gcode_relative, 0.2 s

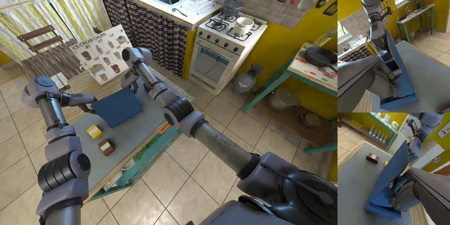R 683 -65 190, 1 0 -100, 10 100 0, 0, tips 14 36 124, 21 50 124, 5 50 125, -11 49 123, -28 48 109. L 667 149 190, -16 -5 -99, -24 97 -1, 0, tips 14 -35 125, 21 -48 125, 5 -49 126, -11 -49 122, -28 -48 109. Base. Camera 215 -33 725, 41 -24 -88, -51 -86 0

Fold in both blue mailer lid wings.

T1 G91 G1 X1.2 Y11.1 Z0.3
T1 M100 (thumb) -1.0 -8.2 2.1
T1 M100 (index) 0.0 3.0 1.0
T1 M100 (middle) 0.0 3.2 0.8
T1 M100 (ring) 0.0 3.1 1.1
T1 M100 (little) -0.2 1.0 0.0
T2 G91 G1 X2.9 Y-10.4 Z0.4 A0.0 B0.0 C0.0 S0.1
T2 M100 (thumb) -1.0 9.2 2.0
T2 M100 (index) 0.0 -4.0 1.1
T2 M100 (middle) 0.0 -3.1 1.1
T2 M100 (ring) 0.0 -2.1 0.0
